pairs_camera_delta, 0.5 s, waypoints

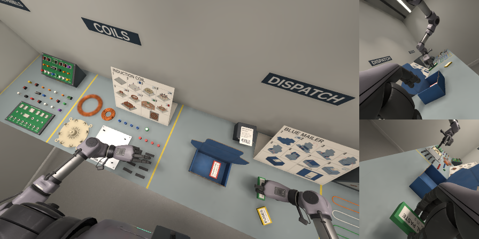R 442 378 735, 2 28 96, -96 -27 9, 31, tips 15 23 124, 22 69 125, 5 69 125, -12 43 56, -28 40 51. L -210 214 737, 56 37 75, -82 12 56, 96, tips 15 12 123, 26 -105 124, 5 -106 125, -11 -40 66, -27 -37 60. Base. Camera 1788, 0 -36 -93

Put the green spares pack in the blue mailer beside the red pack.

R: position x=-183 y=-68 z=+17 rotation rx=+0.6 ry=-0.4 rz=+5.2 grip=-15 thumb thumb_x=+1 thumb_y=+11 thumb_z=-2 index index_x=+0 index_y=-5 index_z=-1 middle middle_x=+0 middle_y=-6 middle_z=-2 ring ring_x=+0 ring_y=-1 ring_z=+0 little little_x=+0 little_y=+0 little_z=+0 | L: position x=+0 y=+0 z=+0 rotation rx=+0.0 ry=+0.0 rz=+0.0 thumb thumb_x=+0 thumb_y=+0 thumb_z=+0 index index_x=+0 index_y=+0 index_z=+0 middle middle_x=+0 middle_y=+1 middle_z=+0 ring ring_x=+0 ring_y=+0 ring_z=+0 little little_x=+0 little_y=+0 little_z=+0 | base forward=+0 left=+0 turn_left=+0.0
